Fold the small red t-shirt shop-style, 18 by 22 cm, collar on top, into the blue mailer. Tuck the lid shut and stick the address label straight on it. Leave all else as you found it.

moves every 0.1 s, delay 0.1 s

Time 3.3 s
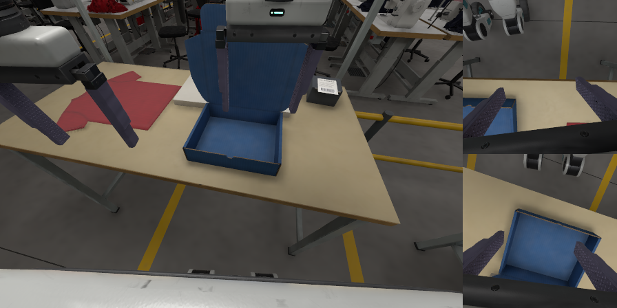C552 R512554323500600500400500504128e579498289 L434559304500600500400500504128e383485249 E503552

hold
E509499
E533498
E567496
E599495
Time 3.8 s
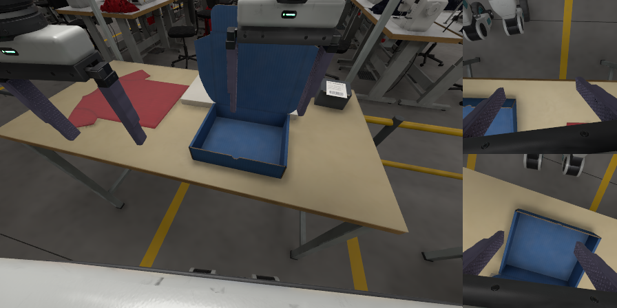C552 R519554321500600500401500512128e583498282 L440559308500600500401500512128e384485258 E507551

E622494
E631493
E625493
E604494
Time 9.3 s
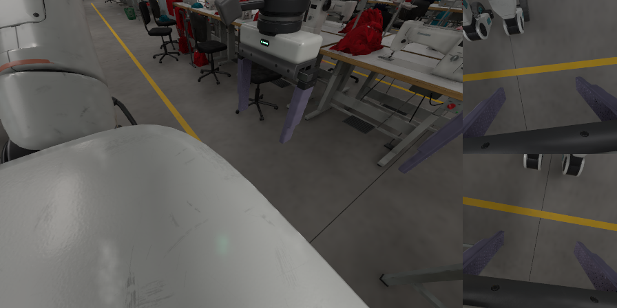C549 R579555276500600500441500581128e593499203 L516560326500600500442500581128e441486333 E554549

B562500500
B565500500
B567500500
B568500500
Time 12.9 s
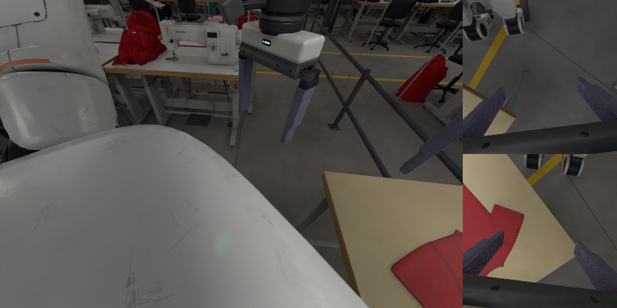C549 R579555276500600500441500581128e593499202 L516560326500600500442500581128e442485332 E554549

B528498420
B527498422
B526498424
B525498427
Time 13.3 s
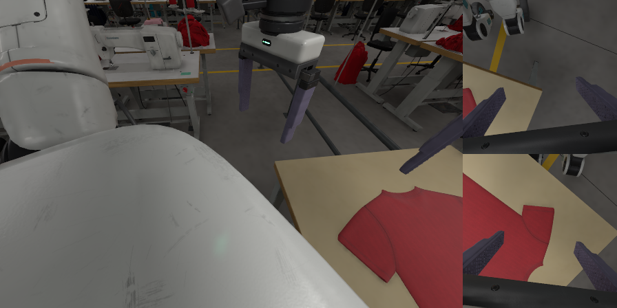C549 R579555276500600500441500581128e593499202 L516560326500600500442500581128e442485332 E554549

B524498431
B523499436
L499500500 B521499440
B519499445
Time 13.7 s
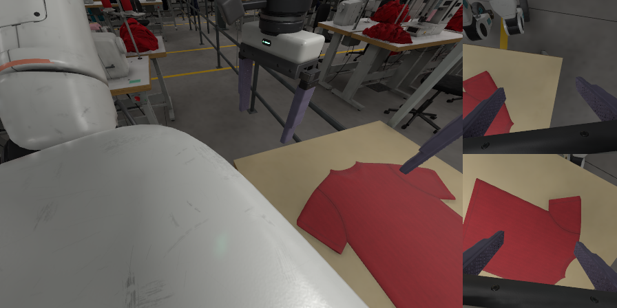C549 R579555276500600500441499581128e593499202 L516560326500600500442500581128e442485332 E554549

B517499450
B516499455
B514499461
B511500468
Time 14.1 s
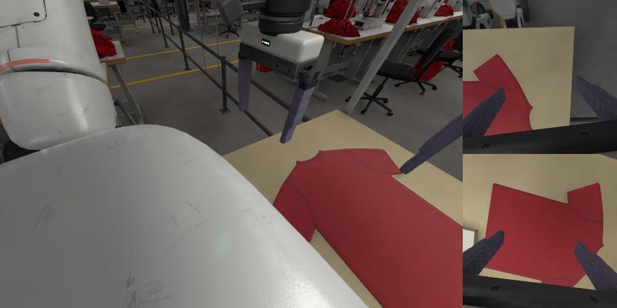C549 R579555276500600500441500581128e593499202 L516560326500600500442500581128e441485332 E554549

L499500500 B509500474
R499499501 B507500480
B505500486
B502500493
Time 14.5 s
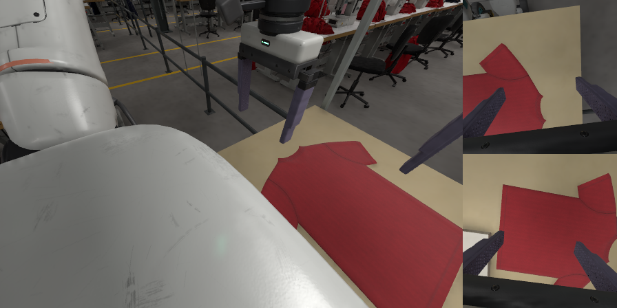C549 R579555276500600500441500581128e593499203 L516560326500600500442500581128e441486332 E554549

R499500500
hold
hold
hold
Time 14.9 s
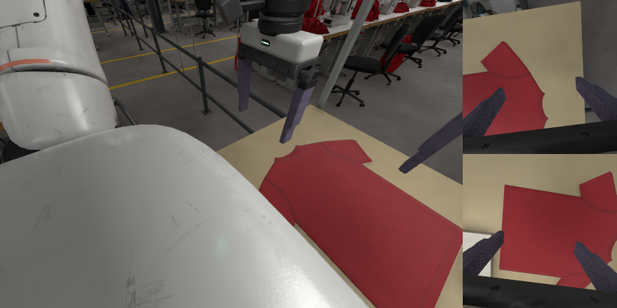C549 R579555276500600500441500581128e593499203 L516560326500600500442500581128e441486332 E554549

E497500
E481500
E451500
E417500
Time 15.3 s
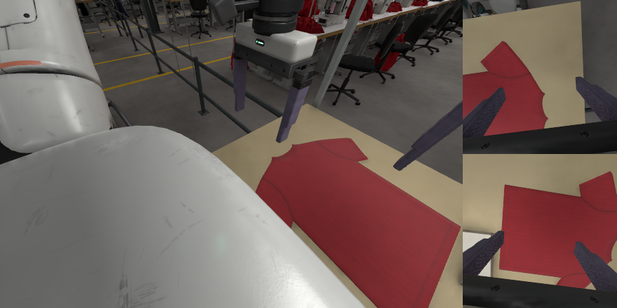C549 R577555279500600500438500578128e594499207 L512560326500600500438500579128e437486330 E552549

E389500
E372500
E371500
E385500
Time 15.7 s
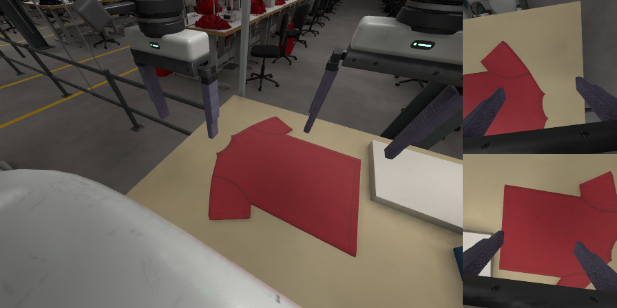C549 R546555310500600500409500541128e594499253 L466560322500600500409500542128e398486291 E525549

E413500
E448500
hold
hold
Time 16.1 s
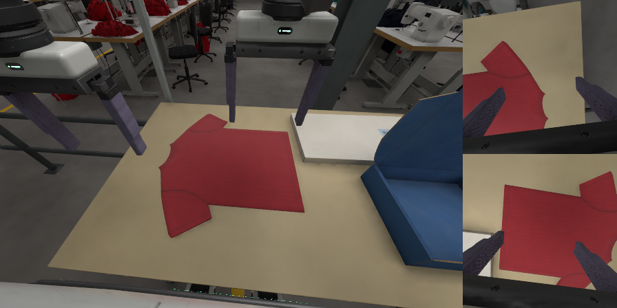C549 R515555322500600500400500506128e580499286 L436560305500600500400500506128e383486251 E504549

hold
hold
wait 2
R505504496500503500494
R511508491500507500485
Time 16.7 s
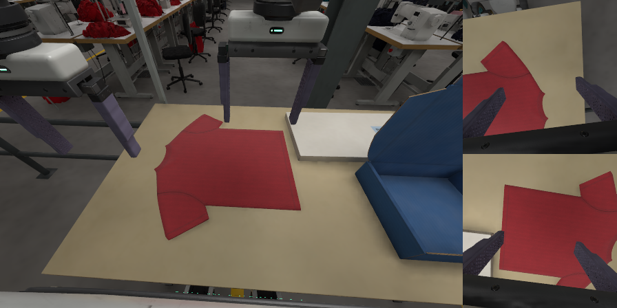C549 R513555322500600500400500505128e579499288 L435560303500600500400500505128e383486249 E503549

R515511488500509500500
R516512487500510500475
R517515486500511500500
R518517486500512500478
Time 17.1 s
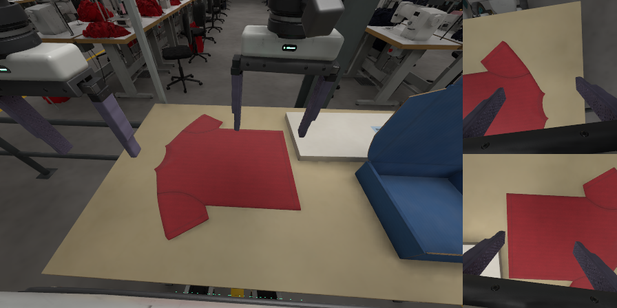C549 R519560317500600500401500517113e587500285 L435560303500600500400500505128e383486249 E503549

R520519485499513500500
R520521484499514500488
R519523484499514500500
R518524485500514500488e519505489
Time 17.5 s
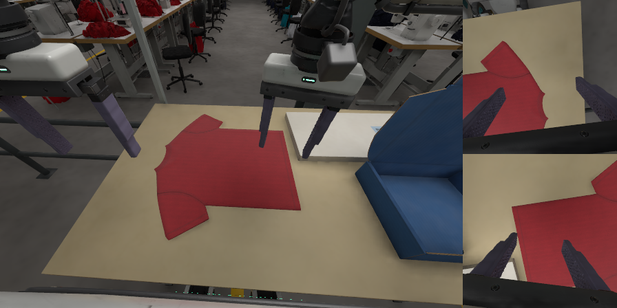C549 R527568311500600500407500536079e597503281 L435560303500600500400500505128e383486249 E503549

R517526487500514500500
R515526488500514500490
R513526489499513499500
R511526491499512499491
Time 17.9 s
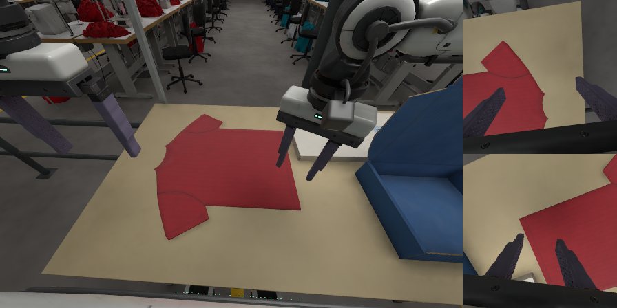C549 R535579305499600501417499556057e605506277 L435560303500600500400500505128e383486249 E503549

R509525493500511500500
R507524494500511500494
R505521496500510500500e504505499
R503517498500507500500
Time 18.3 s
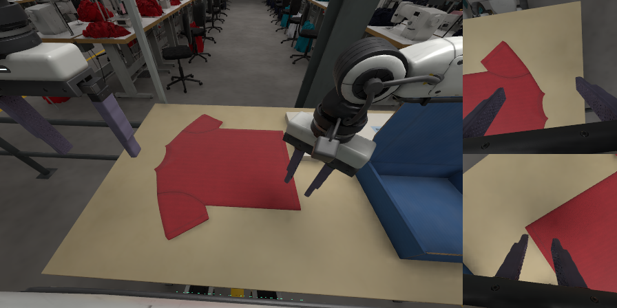C549 R539591301500600500428500570042e609511276 L435560303500600500400500505128e383486249 E503549

R502509499500504500500
hold
hold
R500500500
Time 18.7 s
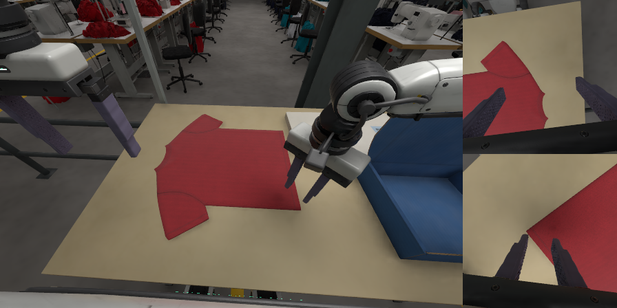C549 R540595301500600500433500575042e609512276 L435560303500600500400500505128e383486249 E503549

hold
L499500500
L497500500500498500500
L495499500501495499500
L492499500501493499500
L489500499501491498500e493504489
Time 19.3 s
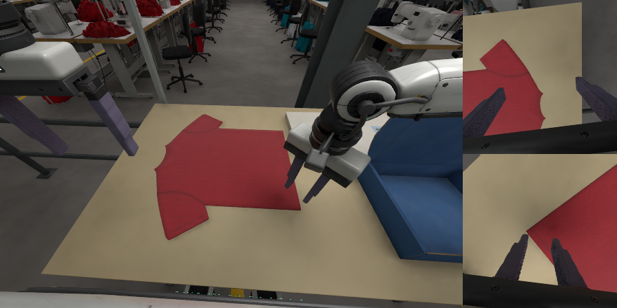C549 R540595301500600500433500575042e609512276 L433560303501600501400501500128e382486248 E503549

L487500499501489498500e491505486
L486500498502488497500e490507485
L486501498502486496500e488510483
L485502497501484495500e487513483
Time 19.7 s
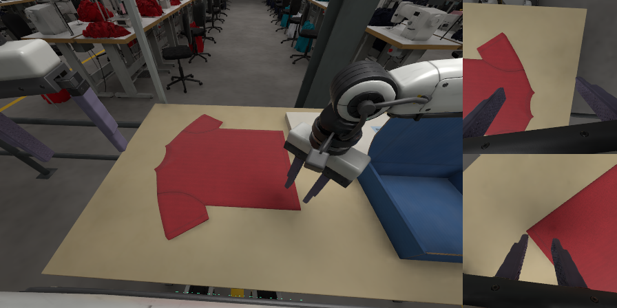C549 R540595301500600500433500575042e609512276 L427560303505600504402505483128e378489242 E503549

L485504496501483495500e487515483
L487505496501482494500e486518482
L489507495500482492500e486521483
L492509495499482491500
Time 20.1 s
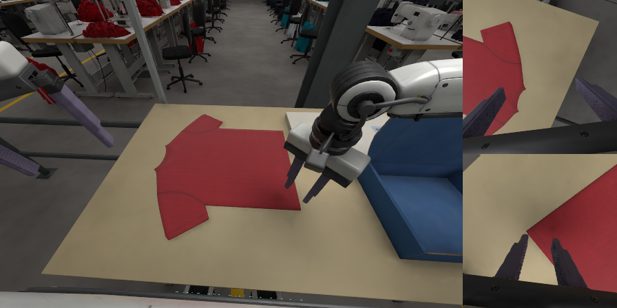C549 R540595301500600500433500575042e609512276 L421562301513599508411515457128e372496234 E503549

L495511495498482491500
L500512496497482490500
L505513496496483489500e488531494
L510514496496485489500e489535498
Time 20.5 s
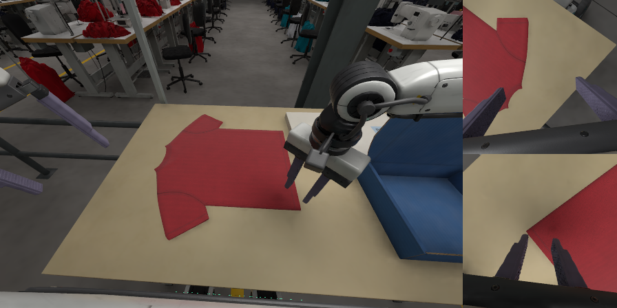C549 R540595301500600500433500575042e609512276 L420567299526596510429526434128e366508228 E503549

L516515497495486489500e490537502
L521514498494488489500e493535509
L526513498493490490500e494534513
L530512497493491491500e496532518
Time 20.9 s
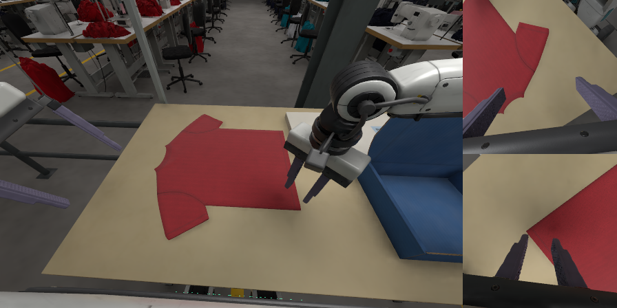C549 R540595301500600500433500575042e609512276 L428573298541591509449531419128e361523229 E503549

L534510497492493492500e499529522
L537508496492495493500e502526526
Re500501500 L538507495492497495500e504521529
L537505493493498497500e506513532
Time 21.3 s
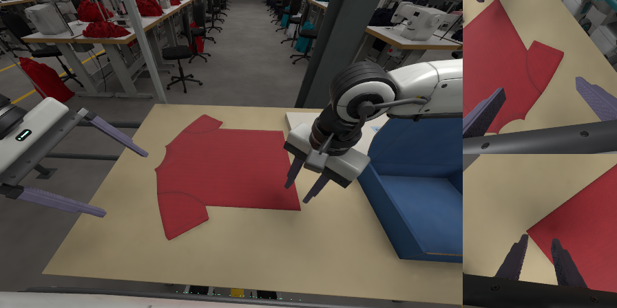C549 R540596301500600500433500575042e609512276 L443578296550586503461525412128e361537239 E503549

L538504491493499499500e509508536
L535505490493499501500e511504536
L530505489494499503500e512500534
L526505488495500505500e512494532
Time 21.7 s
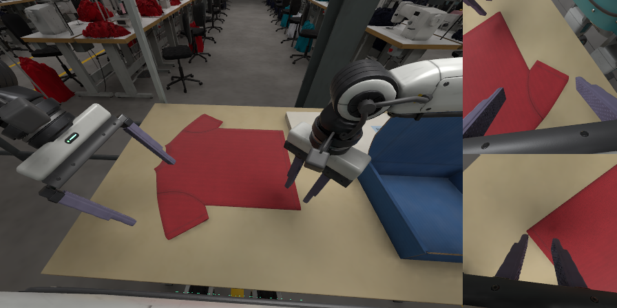C549 R540595301500600500433500575042e609512276 L459579293550587494463515409128e364541254 E503549

L522506487496500507500e514488531
Re499498501 L517507488497499509500e515485529
L512508489498499510500e515483526
L507508490499498510500e516480522
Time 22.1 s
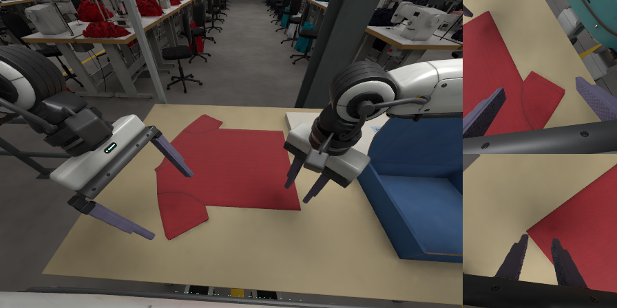C549 R540596301500600500433500575042e609512276 L468583287539592489462505408128e371537268 E503549

L504508492500497511500e514477519
L500508494501497511500e515476516
L497507496502497511500e514476513
L494507497502497510500e514478510
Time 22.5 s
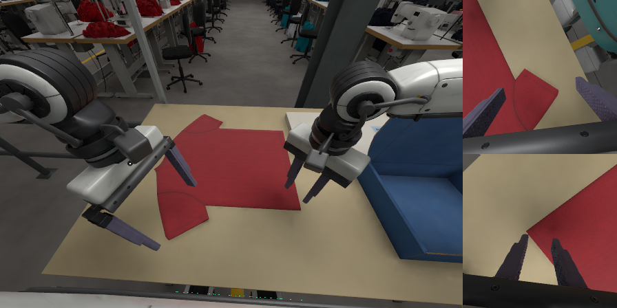C549 R540595301500600500433500575042e609512276 L469586284523597491466500406128e378527277 E503549

L492507498502496510500e513479508
L492506499503496509500e512480506
L492504501503497508500e511482504
L492503501503497507500e509484503
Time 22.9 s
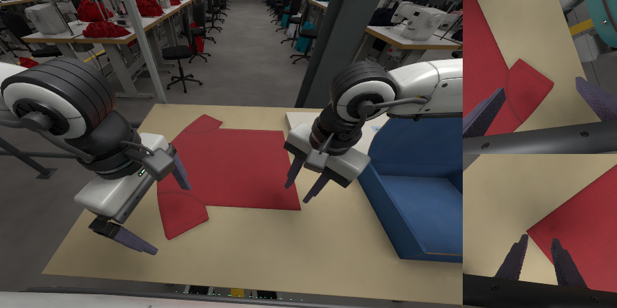C549 R540595301500600500433500575042e609512276 L465589283509599496471499404128e384517281 E503549

L492502501502497506500e508487502
L494502501502498505500e506490502
L496501501501498503500e504493500
L498500501501499502500e502495500
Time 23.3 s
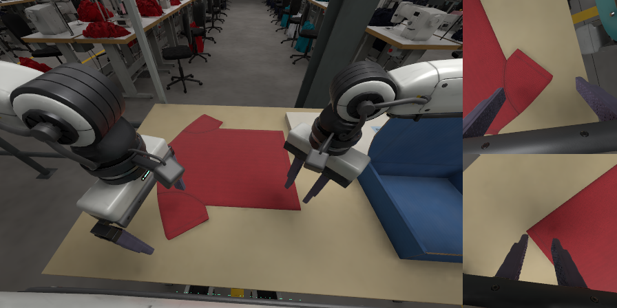C549 R540595301500600500433500575042e609512276 L462590284501600500475500403128e387511282 E503549

L499500500e501499501
Le500499500
hold
hold
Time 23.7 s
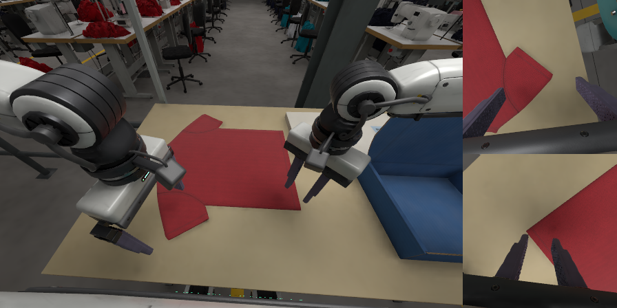C549 R540595301500600500433500575042e609512276 L462590284500600500476500403128e388510282 E503549

R500503500 L500504501500500500483
R500507500 L500509501500500500460
R500509500 L500513500500500500460
R500510500 L501514500500500500460
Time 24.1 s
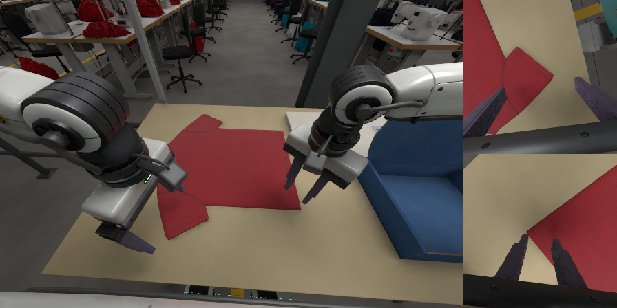C549 R540597301500600500433500575042e609513276 L462593284500600500476500403113e388511282 E503549

R500512499 L501516500500500500460
R500513499 L500517500500500500460
R500513500 L500517500500500500478
R499512500 L500517500
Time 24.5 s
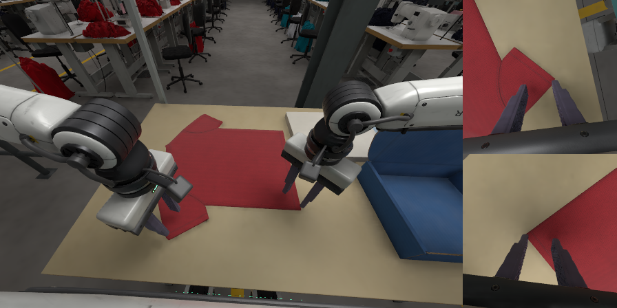C549 R540602301500600500433500575042e609515277 L462600284499600500476500403042e389514285 E503549

R499511500 L500516500
R500511500 L500515500
R501510500 L500512500
R500508500 L500510500e500501502
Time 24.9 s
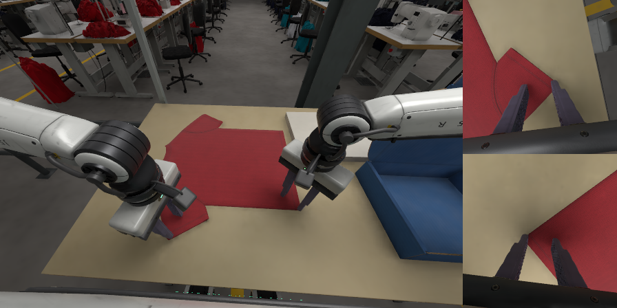C549 R540607301500600500433500575042e608518279 L462607284499600500476500403042e390518287 E503549

R500504500 L500506500
R500503500 L500503500
R500503500 L501503500
R500503500 L500503500
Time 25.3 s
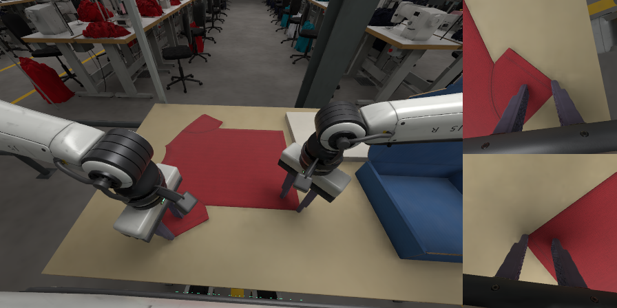C549 R540610301500600500433500575042e608519279 L462610284500600500476500403042e391519288 E503549

R500503500 L500502500
R500503500 L500503500
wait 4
R499503501500500500490 L500502502500500500490
R498502503500500500490 L501502504500500500490
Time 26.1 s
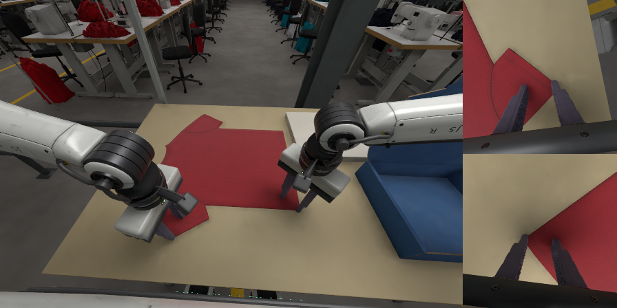C549 R540610301500600500433500575042e608519280 L462610284500600500476500403042e391519288 E503549

R497502504499500500490 L501502505500500500490
R497502503499500500490 L501502505
R497502503e495496503 L501502504500500500490
R497502503500500500490e496497503 L501502504500500500490
